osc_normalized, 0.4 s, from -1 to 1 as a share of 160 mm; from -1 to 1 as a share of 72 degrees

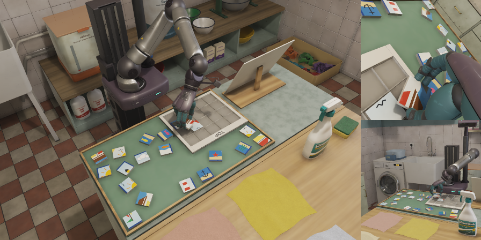R 487 37 71, 4 -8 -100, 39 -91 9, 45, tips 15 17 124, 24 76 126, 7 77 125, -10 42 56, -22 42 51. Base. Camera 1216 -446 950, -60 37 -70, 57 82 -5

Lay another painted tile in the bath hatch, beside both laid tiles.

[-0.188, 0.157, -0.113, -0.011, -0.004, -0.210, 0.37, 0.000, 0.000, 0.000, 0.000, 0.000, 0.000, 0.000, 0.000, 0.000, 0.000, 0.000, 0.000, 0.000, 0.000, 0.000, 0.000, 0.000, 0.000]
